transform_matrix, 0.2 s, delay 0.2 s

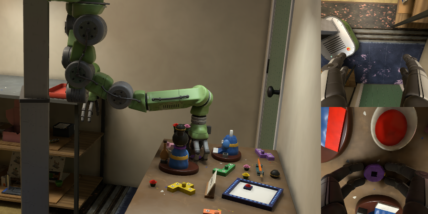R 502 -304 800, 0 1 -100, 0 100 1, 43, tips 18 -30 131, 18 29 131, -18 29 131, -18 -29 131. L 174 461 774, 0 0 -100, 42 91 0, 126, tips 18 74 147, 18 -74 147, -18 -74 147, -18 74 147. Base. Camera -90 -1779 1385, 27 93 -23, 96 -27 6
right matrix: -1.000 0.003 0.002 0.502 0.003 1.000 0.006 -0.304 -0.002 0.006 -1.000 0.800; gripper: 0.043; thumb: 0.018 -0.030 0.131; index: 0.018 0.029 0.131; middle: -0.018 0.029 0.131; ring: -0.018 -0.029 0.131
left matrix: -0.908 0.419 -0.001 0.174 0.419 0.908 0.000 0.461 0.001 -0.001 -1.000 0.774; gripper: 0.126; thumb: 0.018 0.074 0.147; index: 0.018 -0.074 0.147; middle: -0.018 -0.074 0.147; ring: -0.018 0.074 0.147
base: 0.000 0.000 0.000

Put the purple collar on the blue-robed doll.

right matrix: -1.000 0.002 0.005 0.502 0.002 1.000 0.005 -0.305 -0.005 0.005 -1.000 0.795; gripper: 0.044; thumb: 0.018 -0.029 0.131; index: 0.018 0.029 0.130; middle: -0.018 0.030 0.130; ring: -0.018 -0.029 0.130
left matrix: -0.908 0.419 -0.002 0.174 0.419 0.908 0.000 0.461 0.002 -0.001 -1.000 0.774
